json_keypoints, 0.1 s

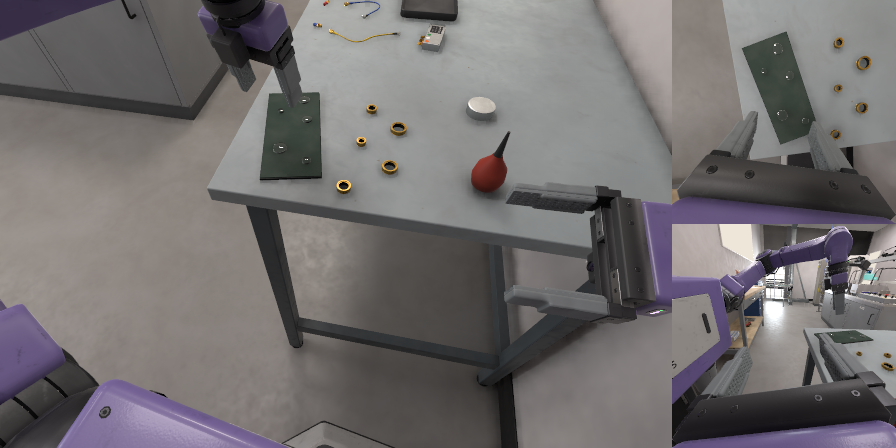R 358 -85 136, -11 99 -7, 97 12 23, 94. L 535 265 123, 26 -4 -97, -16 -99 0, 71. Camera 119 24 427, 56 19 -81, 32 -95 0
{"right": {"points": [371.6, -203.7, 144.5, 303.3, -91.8, 123.2, 413.4, -77.7, 149.1]}, "left": {"points": [504.2, 270.4, 238.5, 527.3, 220.5, 122.6, 542.3, 310.4, 122.7]}}

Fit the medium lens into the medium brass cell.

{"right": {"points": [372.2, -203.8, 144.0, 303.9, -91.9, 122.7, 414.1, -77.8, 148.5]}, "left": {"points": [542.7, 263.5, 210.5, 567.7, 225.5, 94.6, 578.7, 291.5, 94.6]}}
